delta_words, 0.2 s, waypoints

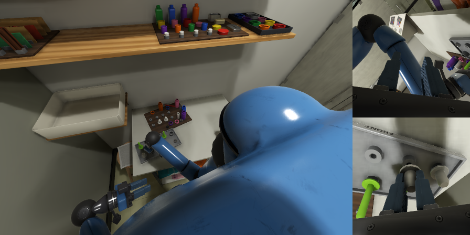R -172 771 321, -22 97 14, -55 -1 -83, 18. L -139 617 85, 83 36 43, -56 50 66, 36. Base. Head -38 52. Camera 1638, 0 79 61, 100 0 0

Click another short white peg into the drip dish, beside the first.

R down 5 away 1 tipaway 0 close 18 L right 0 B500500500
